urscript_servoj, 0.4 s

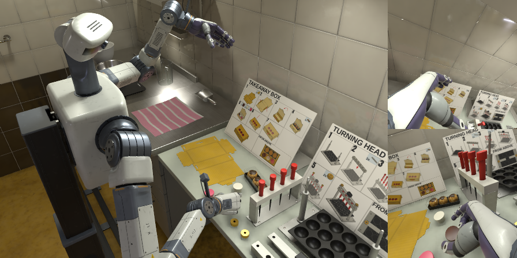R joints -24 42 -18 124 -8 -30 105, 419 -187 44, 40 68 -62, 86 -51 0, 34, tips 14 13 125, 15 80 125, 7 44 74, -10 40 66, -22 40 58. L joints 76 30 -31 105 63 -90 95, 586 76 534, 15 -82 -55, -95 -27 15, 96, tips 15 12 123, 21 -106 124, 4 -106 125, -13 -107 122, -28 -104 102. Torso joints 794. Base. Camera -112 -909 953, 41 73 -55, 85 -52 -6
servoj([-0.4240, 0.7351, -0.3189, 2.1692, -0.1370, -0.5229, 1.8405]) # right
rq_move(164) # right
set_thumb([0.014, 0.013, 0.125]) # right
set_index([0.015, 0.080, 0.125]) # right
set_middle([0.007, 0.044, 0.074]) # right
set_ring([-0.010, 0.040, 0.066]) # right
set_little([-0.022, 0.040, 0.058]) # right
servoj([1.3270, 0.5244, -0.5381, 1.8355, 1.0920, -1.5673, 1.6542]) # left
rq_move(0) # left
set_thumb([0.015, 0.012, 0.123]) # left
set_index([0.021, -0.106, 0.124]) # left
set_middle([0.004, -0.106, 0.125]) # left
set_ring([-0.013, -0.107, 0.122]) # left
set_little([-0.028, -0.104, 0.102]) # left
set_torso([0.794])
set_base([0.000, 0.000, 0.0000])

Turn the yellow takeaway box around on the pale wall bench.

servoj([-0.4234, 0.7580, -0.3090, 2.2115, -0.1113, -0.5592, 1.8385]) # right
set_thumb([0.014, 0.012, 0.125]) # right
set_index([0.015, 0.081, 0.125]) # right
set_middle([0.007, 0.043, 0.073]) # right
set_little([-0.021, 0.039, 0.060]) # right
set_base([0.000, 0.000, -0.0001])
